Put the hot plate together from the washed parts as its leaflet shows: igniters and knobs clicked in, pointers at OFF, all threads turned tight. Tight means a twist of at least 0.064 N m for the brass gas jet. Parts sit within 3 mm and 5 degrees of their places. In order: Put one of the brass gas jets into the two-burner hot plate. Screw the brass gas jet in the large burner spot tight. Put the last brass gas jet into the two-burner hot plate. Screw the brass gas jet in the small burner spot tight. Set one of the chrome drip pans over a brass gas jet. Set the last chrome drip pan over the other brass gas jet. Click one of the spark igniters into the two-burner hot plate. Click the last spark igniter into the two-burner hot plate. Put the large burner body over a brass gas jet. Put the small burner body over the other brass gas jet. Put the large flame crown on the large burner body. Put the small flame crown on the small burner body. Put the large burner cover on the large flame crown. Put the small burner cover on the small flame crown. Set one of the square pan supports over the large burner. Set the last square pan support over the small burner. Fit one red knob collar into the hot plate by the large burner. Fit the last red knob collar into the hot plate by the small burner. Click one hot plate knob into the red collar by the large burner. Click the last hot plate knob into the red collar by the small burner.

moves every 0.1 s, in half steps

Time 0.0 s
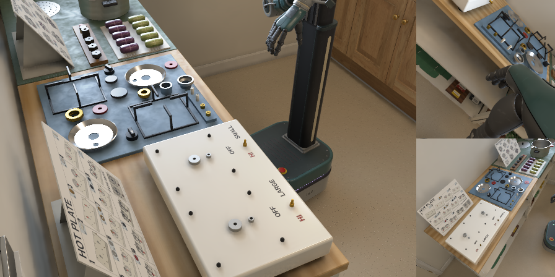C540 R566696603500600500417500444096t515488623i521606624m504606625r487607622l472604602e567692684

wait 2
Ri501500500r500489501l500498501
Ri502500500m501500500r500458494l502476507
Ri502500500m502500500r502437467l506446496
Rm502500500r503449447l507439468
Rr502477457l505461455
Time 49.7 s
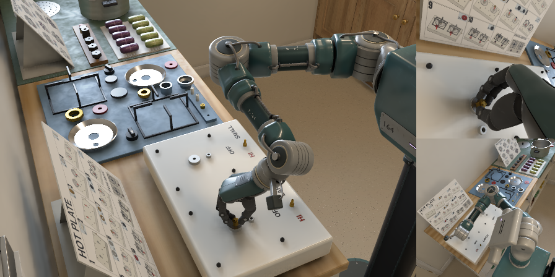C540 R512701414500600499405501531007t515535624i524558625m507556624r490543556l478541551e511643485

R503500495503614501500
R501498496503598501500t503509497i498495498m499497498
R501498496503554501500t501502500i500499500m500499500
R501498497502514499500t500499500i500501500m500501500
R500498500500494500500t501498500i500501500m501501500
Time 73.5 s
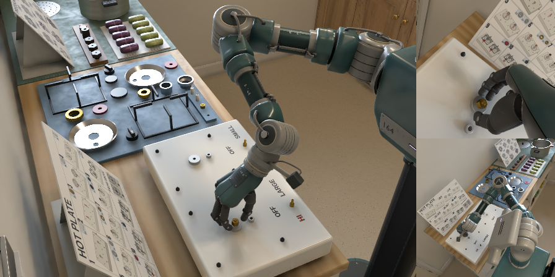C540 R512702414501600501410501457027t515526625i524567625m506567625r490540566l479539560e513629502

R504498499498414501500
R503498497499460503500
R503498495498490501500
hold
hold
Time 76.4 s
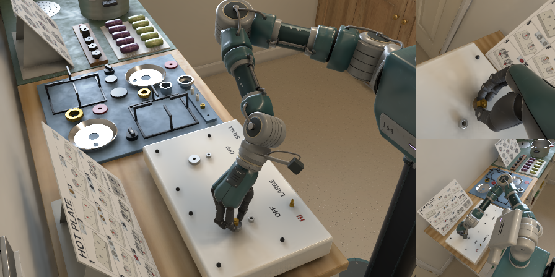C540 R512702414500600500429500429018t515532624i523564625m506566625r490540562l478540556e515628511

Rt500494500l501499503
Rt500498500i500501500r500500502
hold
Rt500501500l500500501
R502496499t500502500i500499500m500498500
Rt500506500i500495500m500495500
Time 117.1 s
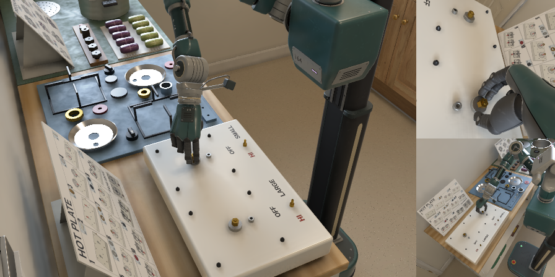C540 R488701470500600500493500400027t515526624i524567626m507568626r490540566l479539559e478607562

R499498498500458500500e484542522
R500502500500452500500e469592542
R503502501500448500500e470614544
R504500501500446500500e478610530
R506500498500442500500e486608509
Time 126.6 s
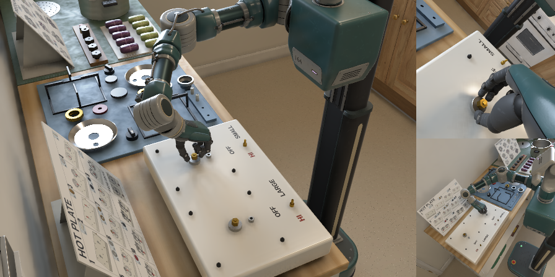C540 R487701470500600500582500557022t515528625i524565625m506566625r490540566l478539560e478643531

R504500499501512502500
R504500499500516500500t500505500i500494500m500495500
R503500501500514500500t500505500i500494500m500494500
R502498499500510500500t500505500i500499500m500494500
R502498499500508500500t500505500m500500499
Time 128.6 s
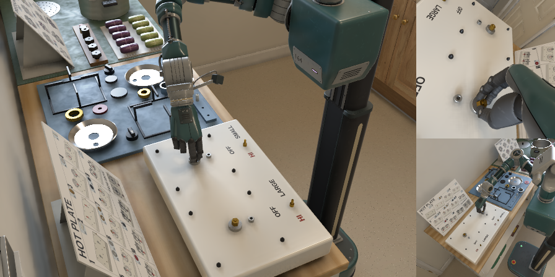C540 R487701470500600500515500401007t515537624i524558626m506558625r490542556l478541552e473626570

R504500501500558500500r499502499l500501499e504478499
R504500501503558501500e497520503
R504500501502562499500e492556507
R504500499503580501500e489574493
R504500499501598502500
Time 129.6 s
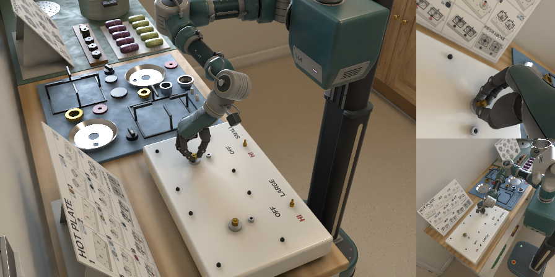C540 R488701470500600499400500492007t515536624i524557626m506558625r490543556l478542551e473638547

R502498499502614499500
R502498499502614499500
R502498499503610501500t501512496i499493498m500495498
R502498499503570501500t501505498i499498499m500498499
R502498499500522500500t500499500i500501500m500501500
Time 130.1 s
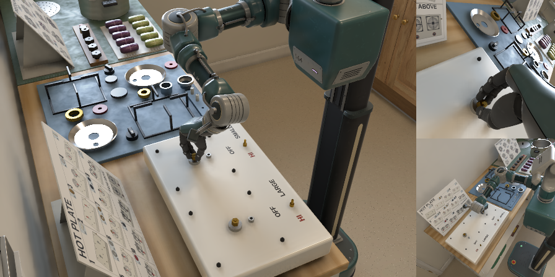C540 R488701469499600500426499567007t514536624i524557626m506559626r490543556l478542551e480642528

R501498502499496498500t501499500i500502500m500501500
R503498501500490500500t501498500i500502500m500502500
R502500499500490500500t500498500i500502500m500502500
R502500499500490500500t500496500i500506500m500505500r500499501l500500501
R502500499500488500500t500493500i499509500m500508500r500498504l500499504
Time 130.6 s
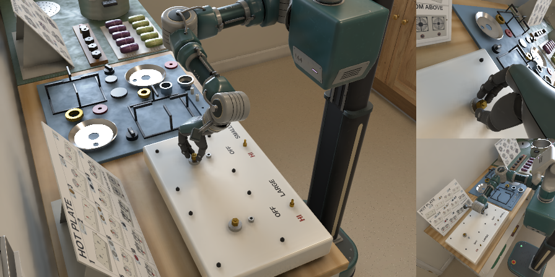C540 R487701470500600500421500561017t515531624i524563626m506563626r490543556l478542551e479641529

R503498501500484500500i499507500m500506500r500499503l500499503
R503498501500470500500r500498506l501498505
R503500501500452500500r500499504l501500503e508380504
R504502501500426500500r500500504l500500503e506366519
R503496501500402500500r500500502l500500502
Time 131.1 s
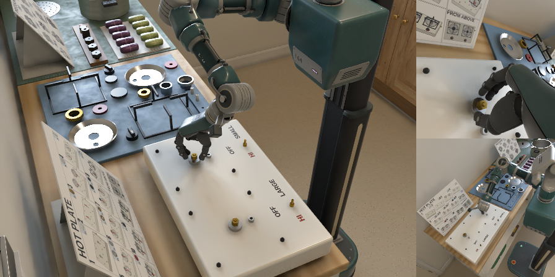C540 R488702469500600500402499520027t515526624i523568626m506568626r490541563l478540557e480623532

R503500503499390498500r500500502e477474583
R499498504499386498500r500500502l501500501
R501498502499386498500r500500502l501500501e480484606
R503500501497386499500
R502498499497390499500l500499501e493488595
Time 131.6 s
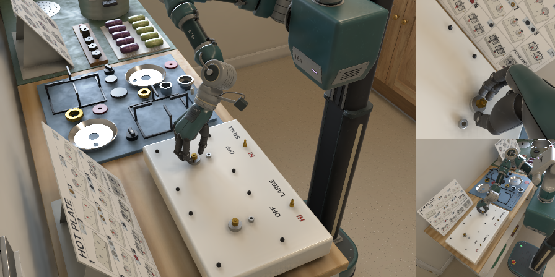C540 R487701470500600501425501434027t515526624i523568626m506568626r490541566l479540559e474618556

R502500499499394498500
R501498497497414499500e507472540
R501498497496440499500e512462511
R501498497497456499500
R499498498499460498500
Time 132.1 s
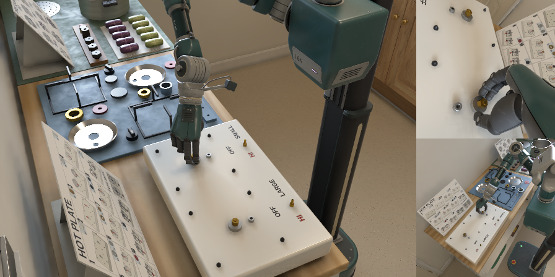C540 R488702470500600501489501401027t515526624i523568626m506568626r490541566l478539560e477610563

R499498498500460500500e503490497
R499498498498458501500e486540521
R502500499500452500500e471592541
R502502499500446500500e470618544
R502500499500444500500e478616524
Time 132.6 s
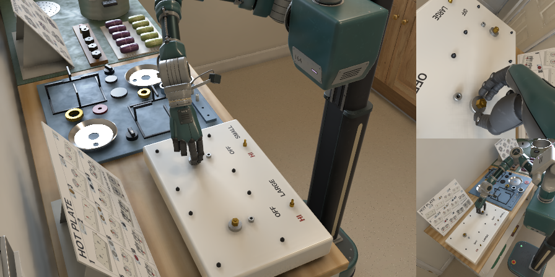C540 R487701470500600500531500405027t515526624i523568626m506568626r490541566l478539560e473622568

R504500499500438500500e487610504
R504500499500420500500
R502502499500402500500e499590446
R503500497499390498500
R503500497499386498500t500502500i500497500m500498500e509528398
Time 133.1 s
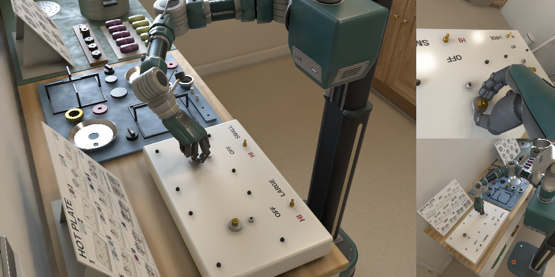C540 R487701470501600500591499458027t515526624i523568626m506568626r490541566l478539560e472646560

R503498495498386501500t500504499i500497499m500497499
R503498497501386502500t500502500i500498500m500498500
R503498497501386502500t500504499i500497499m500498499e528490392
R503500497501392502500t501508498i500496499m500496499r500500498l501501498
R501498497501430504500t500499500i500501500m500501500r500499500l501500500
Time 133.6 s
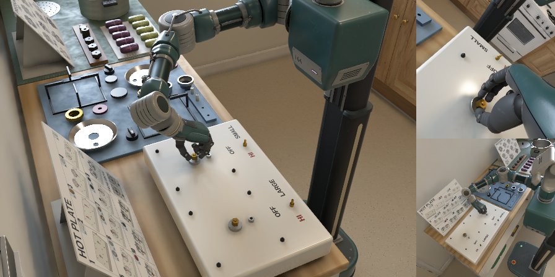C540 R487701469502600499586499552015t515533623i523563625m506563624r490541565l479539559e477646534

Rt500497501i500502501m500501501
Rm500502501r500500501
hold
hold
hold
R504500499500512500500t500505500i500494500m500495500
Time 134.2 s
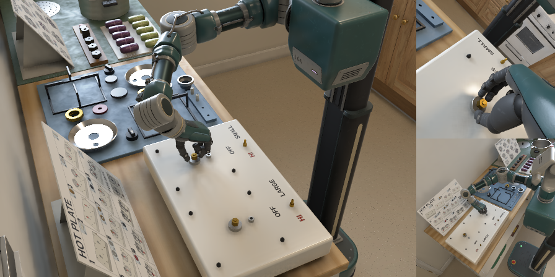C540 R487701470500600500583500556022t515529624i523565626m506565625r490540566l479539560e478645532

R504500499500522500500
R503500501500520500500t500505500i500494500m500495500
R503500501500514500500t500504500i500498499m500494500
R502500499500510500500t500504500m500499499e498498501
R502500499500510500500t499500500i500498499m500499499e498496501
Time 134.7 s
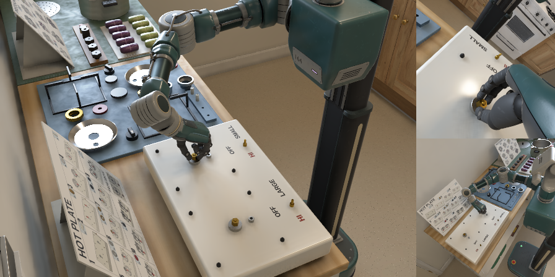C540 R487701470500600500590500543010t515534625i524560625m506559626r490540566l479539560e477646535

R502500499501512502500t500505498i499495499m500497498r500500499l500500499
R502500499500516500500t501510496i499492498m500492497r500500497l500500498
R502498499500530500500m500493498l501500497
R502498499500548500500t502509497r500500497
R503500501501574502500m499495498r500500497l501501497e482500567
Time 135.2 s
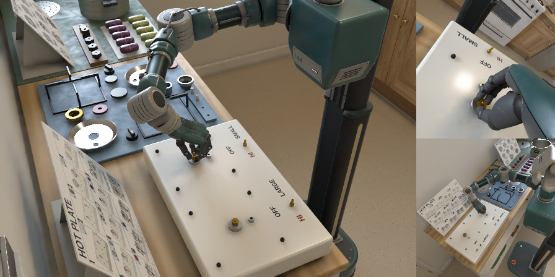C540 R487702470500600500598500520008t515536624i524558625m507558625r490540563l479539557e475646540

R503500501501598502500t502510497i498493498m499494497
R503498501500610500500t502512496r500500497l500500498
R503500501500612500500t502513495i498492497r500500497l500500498e489488607
R503500501500612500500l500500498
R504498501499608503500t502513496i498491497m500494498r500501498l500501498e498454578
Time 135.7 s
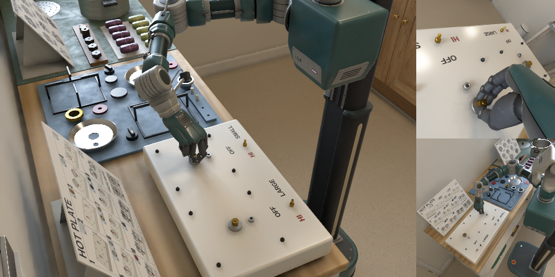C540 R487702470500600501574501432007t515536623i524558625m506558625r490540559l479540553e471643564

R504498501498592501500r500501498e502446556
R504500501498576501500
R503500501500568500500r500501499l500501499
R504500501500566500500
R506500500503566501500e500498506
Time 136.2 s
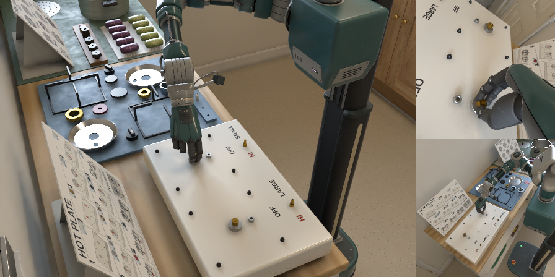C540 R487702470500600500517500401007t515536624i524558626m506557625r490541557l478541552e472630572

R506500500503566501500r499501499e497544509
R506502500500570500500e496566501
R506500500500580500500
R506500498503592501500
R506500498503602501500t502514496i498490497m500492497r500501500
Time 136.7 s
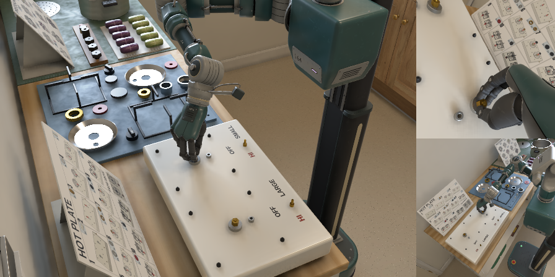C540 R487701470500600500445500416007t515536624i524558626m506558625r490542556l478541551e471641568

R504500499503610501500e502520409
R503500497503612501500
R503500497503612501500e516512389
R506500498503614501500e522472388
R504500499504614501500
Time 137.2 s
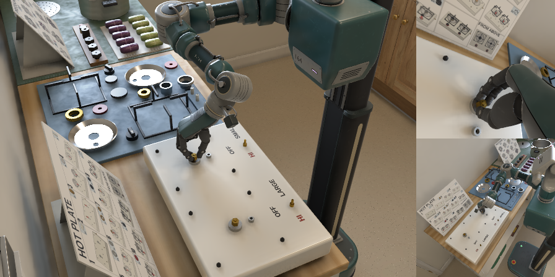C540 R488701470500600499400500501006t515535624i524557626m506557626r490543556l478541551e474642543

R503500497504614501500
R503498497502610499500t502513495i498493497m500495497
R504498499502574499500t501506498i499497499m500498499
R504498499502528499500t500499500i500501500m500501500
R502498499502498499500i500501500
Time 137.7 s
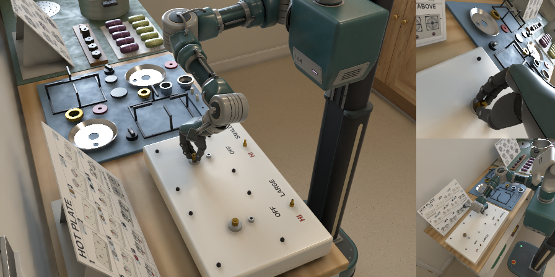C540 R487701469500600499426500567008t514535624i524558626m506558626r490543556l478541551e479642529

R502500499500490500500t501498500i500502500m500501500
R504500501500490500500t501498500i500502500m500502500
R504500499500490500500t501496500i500505500m500505500
R502500499502488499500t501492500i500510499m500511499r500498504l500499504
R503498501502486499500i499508499m500511499r500499504l500499503
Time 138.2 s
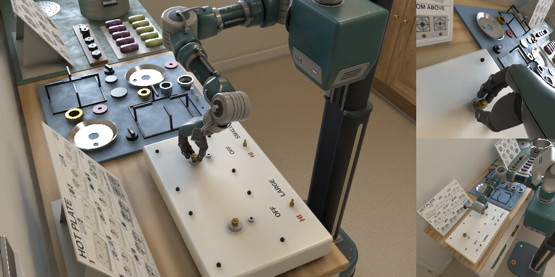C540 R488702469500600500420500560019t515530624i524564626m506564626r490542557l478541552e479641529

R503498501500472500500t500496500i499504500m500505500r500497504l501498506
R504500501500454500500t500499500r500499505e509380501
R503500501500428500500m500498500r500499505l501499504
R501494502500406500500r500501503e490424554
R503502503499390496500r500500502e478474581
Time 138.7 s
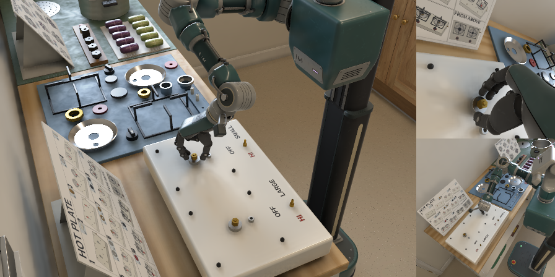C540 R488702469499600500402499522028t515526624i523568626m506569625r490540564l479539559e478623535

R501500504499386498500l500500501
R503500503499386498500e481484601
R503498501497388499500
R502498499497392499500e493492593
R502500499497394499500e501482573
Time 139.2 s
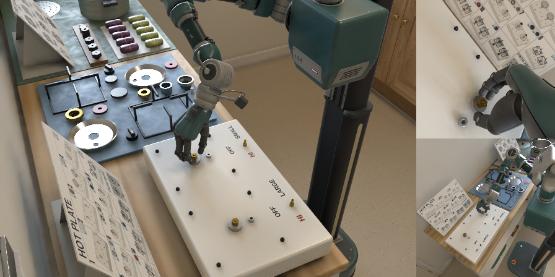C540 R488702470500600501437501422028t515526624i523568626m506568625r490540566l479539560e474618559

R499498498497412499500
R499496498497436499500
R501498497497452499500e513458496
R501498497497458499500
R499498498498460501500e506482494
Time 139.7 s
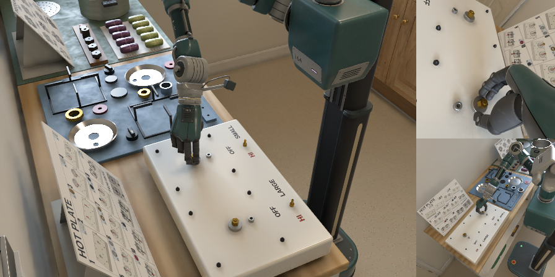C540 R488702470500600500492500400028t515526624i523568626m506568625r490540566l479539560e477609563

R499500498500458500500e487536519
R502500499500452500500e473584540
R502500499500448500500e472612537
R502500499500446500500e479610526
R504500499500442500500e487606511
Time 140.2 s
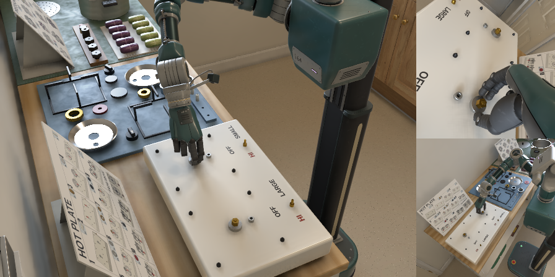C540 R487702470500600500534500406028t515526624i523568626m506568625r490540566l479539560e472627569

R504500499500424500500
R502502499500404500500e498592450
R501500497497392499500
R503500497499388498500t500502500i500497500m500498500
R503498495500386500500t500503500i500498500m500499500e514506388
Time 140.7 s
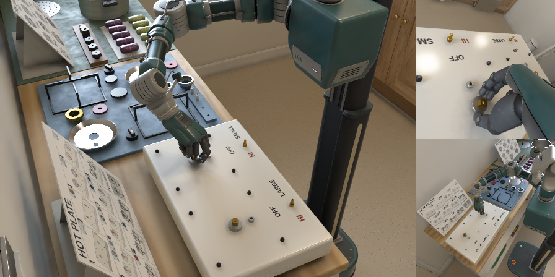C540 R487702470501600500593499463027t515526624i523567626m506568625r490540566l479539560e472647556

R503500497501386502500t501508498i500496499m500497499r500500499l500500498
R503498497499386503500t500501500i500499500m501500500r500500501l501500500e525488391
R503500497501392502500t500505499i500497499m500497499r500500499l500500499
R501498497501428504500t499497501i500501500m500500501r500500501l500500501
R502498499503470503500
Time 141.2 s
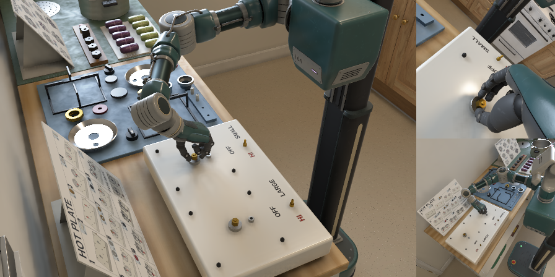C540 R487702469501600499586499551018t515531624i523564625m506565625r490540565l478539559e478645533

Rm500500501
Rt500499500
hold
hold
R501500497499510503500t500505500i500496500m500495500
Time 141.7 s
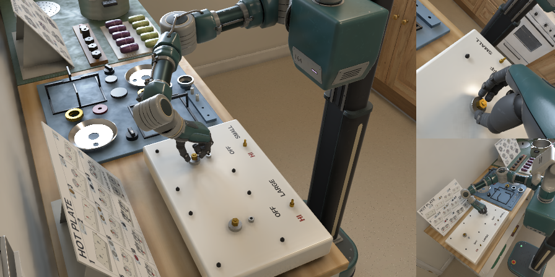C540 R487702470500600500585500553022t515529624i523565625m506565626r490540566l478539560e478645532

R499500498499518503500
R501500502500518500500m500494499
R503500501500512500500t500504500m500499499
R502500499500510500500t500504500i500501500
R502498499500510500500t500504500
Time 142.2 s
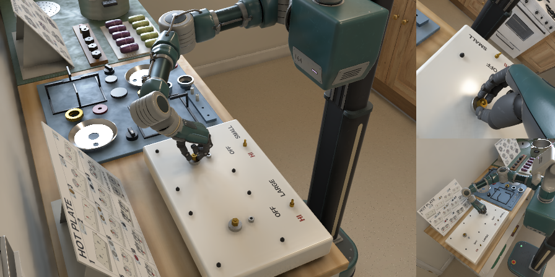C540 R487702470500600500591500541012t515535624i523563625m506562625r490540566l478539560e477646535

R502498499500512500500t500502500e497496505
R502498499500516500500t501503499i500498500m500497500r500500499l501500499
R503498501500530500500t501506498i500496499m500496499r500500497l501500497
R503500501500548500500
R503500501501578502500t501507497r500500497l501500497e482504567
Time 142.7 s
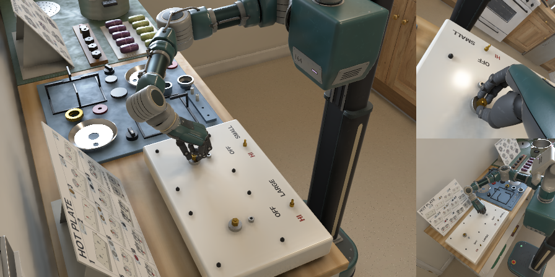C540 R487702470500600500599500513009t514537624i524562625m506560625r490540563l479539557e475646540

R503500501501606502500t502508497i499496499m500496498r500500497l501500497
R503500503500620500500t502510497e482496611
R505500503498622501500t502511497i499494499m499496498r500500497l500500498
R504498501498610501500t502512496i499494498m499495498r500501497l500500498e495470594
R506498500498596501500i499493498e499452568
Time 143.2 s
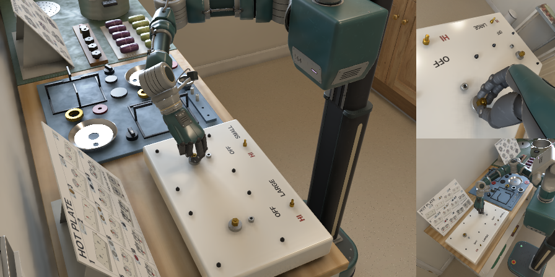C540 R486702470499600501563501422007t514538624i524561625m506559624r490540559l479539553e471643566

R506500498500586500500t503513496i499492498m500494498r500501498l500501498
R506500498500574500500t503513495r500501498e504442524
R506498498498566501500
R504500499500562500500e507438496
R504500499500562500500t504515495m500496498r499501499l500501499
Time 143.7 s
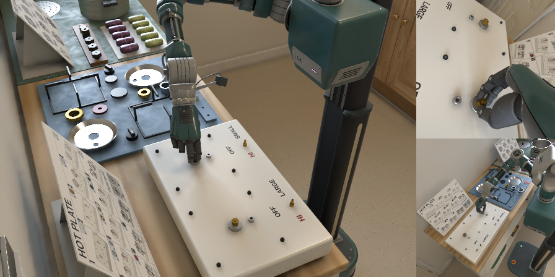C540 R487702470500600500504500400007t514537624i524560625m506558624r490541557l479540552e472627571

R506500498501564502500
R506500498501568502500
R503500497500570500500
R503500497501582502500
R503500497503600501500e497518434
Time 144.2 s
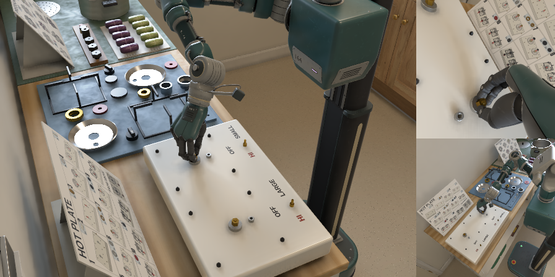C540 R487702470500600500441500419007t514537624i524560625m506558624r490542556l478541551e472628567

R503500495503614501500
R503500495503620503500e510512389
R501498496503624503500
R500498494503624503500e523526391
R501498496503596501500t503508498i499497499m500498500
